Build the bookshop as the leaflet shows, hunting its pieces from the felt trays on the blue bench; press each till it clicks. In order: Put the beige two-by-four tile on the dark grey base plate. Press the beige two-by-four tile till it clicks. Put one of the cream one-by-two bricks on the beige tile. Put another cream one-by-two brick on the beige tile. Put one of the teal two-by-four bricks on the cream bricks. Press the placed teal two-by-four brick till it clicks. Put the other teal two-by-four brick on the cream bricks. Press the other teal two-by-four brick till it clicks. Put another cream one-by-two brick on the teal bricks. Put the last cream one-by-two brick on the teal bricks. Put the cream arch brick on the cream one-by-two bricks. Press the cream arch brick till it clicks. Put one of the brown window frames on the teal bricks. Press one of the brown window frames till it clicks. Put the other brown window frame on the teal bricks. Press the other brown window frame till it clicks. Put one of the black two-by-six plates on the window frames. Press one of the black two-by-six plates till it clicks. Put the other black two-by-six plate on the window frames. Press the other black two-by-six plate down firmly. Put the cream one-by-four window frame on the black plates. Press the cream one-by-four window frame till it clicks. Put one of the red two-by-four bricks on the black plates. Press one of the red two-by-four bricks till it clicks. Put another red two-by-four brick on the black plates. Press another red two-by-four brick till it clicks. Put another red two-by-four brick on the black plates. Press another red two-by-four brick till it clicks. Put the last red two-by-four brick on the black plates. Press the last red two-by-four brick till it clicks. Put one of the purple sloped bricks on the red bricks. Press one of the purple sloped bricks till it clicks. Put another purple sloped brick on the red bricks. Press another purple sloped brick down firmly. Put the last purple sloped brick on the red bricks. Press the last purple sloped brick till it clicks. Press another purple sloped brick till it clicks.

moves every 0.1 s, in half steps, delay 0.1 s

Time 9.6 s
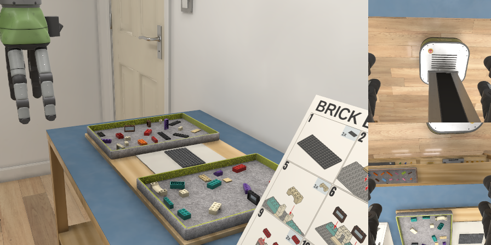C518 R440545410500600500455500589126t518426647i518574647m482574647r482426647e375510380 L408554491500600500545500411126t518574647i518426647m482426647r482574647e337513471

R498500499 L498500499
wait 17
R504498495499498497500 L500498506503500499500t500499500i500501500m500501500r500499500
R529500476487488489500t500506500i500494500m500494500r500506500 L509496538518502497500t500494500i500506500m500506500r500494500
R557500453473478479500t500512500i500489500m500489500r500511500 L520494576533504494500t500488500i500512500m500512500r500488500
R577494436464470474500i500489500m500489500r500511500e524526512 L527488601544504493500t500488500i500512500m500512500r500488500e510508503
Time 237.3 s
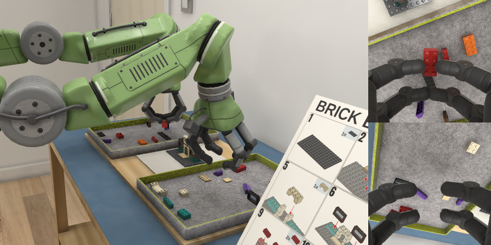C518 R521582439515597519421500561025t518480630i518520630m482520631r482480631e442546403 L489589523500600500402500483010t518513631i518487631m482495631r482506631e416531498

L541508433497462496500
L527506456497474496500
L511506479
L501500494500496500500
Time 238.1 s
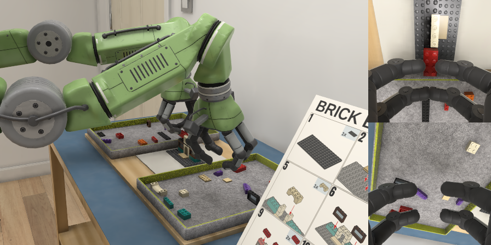C518 R521582439515597519421500561025t518480630i518520630m482520631r482480631e443547403 L499591508501600499411501454010t518513631i518487631m482495631r482506631e422530493

L499514497
hold
L498500499
L500500500
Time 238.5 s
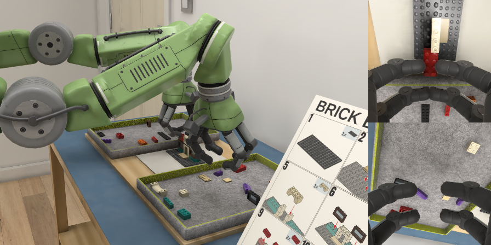C518 R521582439515597519421500561025t518480630i518520630m482520631r482480631e443547403 L499593507501600498411500454010t518513631i518487631m482495631r482506631e423531493

L499500497
hold
L496500498
L497500501
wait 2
L497502501
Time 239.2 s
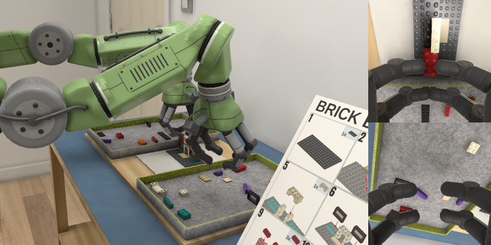C518 R521582438515597519421500561025t518480630i518520630m482520631r482480631e443547403 L500593507501600498411500454010t518513631i518487631m482495631r482506631e423531493

L497504501
L497502501
L497500501t500495498i500508496m500507496r500493496
L497498501t500498499i500503499m500503499r500497499
Lt500501500i500499500m500499500r500501500
Lt500502500
Lt500503500i500497500m500498500r500502500
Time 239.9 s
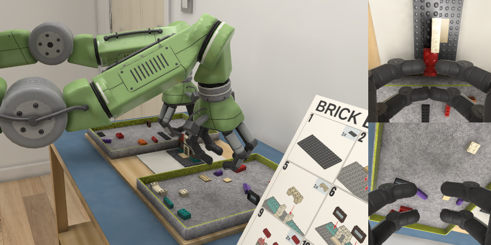C518 R522582439515597519421500561025t518480630i518520630m482520631r482480631e443547403 L499593507501600498411500454010t518513631i518487631m482494632r482507632e423531493

Lt500503500i500497500m500498499r500502499
Lt500506500i500493500m500490499r500510499
Lt500503500i500496500
Lt500501500i500499500m500492500
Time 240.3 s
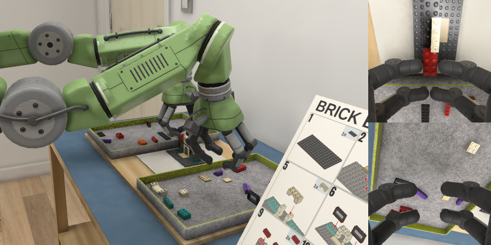C518 R521582439515597519421500561025t518480630i518520630m482520631r482480631e443547403 L499593507501600498411500454017t518517631i518484631m482491631r482510631e423531493

hold
hold
L497492501t500499500
L497486501t500495500i500503500m500503500r500497500
